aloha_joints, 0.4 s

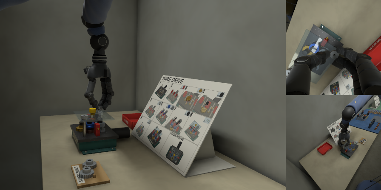R joints 117 28 -110 123 -72 16 156, 614 -60 135, -1 0 -100, 88 47 -1, 14, tips 0 -19 176, 15 17 177, -15 18 178. Torso joints 605. Camera 341 -1029 323, 44 89 -14, 90 -44 3
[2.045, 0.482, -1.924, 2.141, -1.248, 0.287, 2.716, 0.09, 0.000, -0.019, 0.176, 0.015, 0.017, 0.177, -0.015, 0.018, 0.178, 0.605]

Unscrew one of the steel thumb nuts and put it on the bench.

[2.080, 0.473, -1.969, 2.142, -1.207, 0.297, 1.959, 0.00, 0.000, -0.009, 0.172, 0.015, 0.010, 0.175, -0.015, 0.010, 0.175, 0.606]
